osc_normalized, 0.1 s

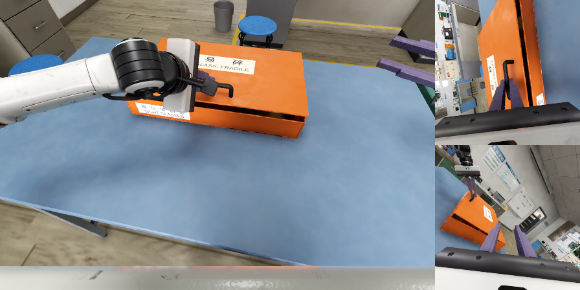R 565 -383 211, 59 81 0, 64 -47 61, 40. L 573 22 122, 69 -34 -64, -65 13 -75, 12. Base. Head 0 55. Camera 142 0 461, 57 0 -82, 0 -100 0

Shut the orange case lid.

[0.000, 0.000, 0.000, 0.000, 0.000, 0.000, 0.37, -0.002, 0.000, -0.011, 0.000, 0.000, 0.000, 0.90, 0.000, 0.000, 0.000, 0.000, 0.000]
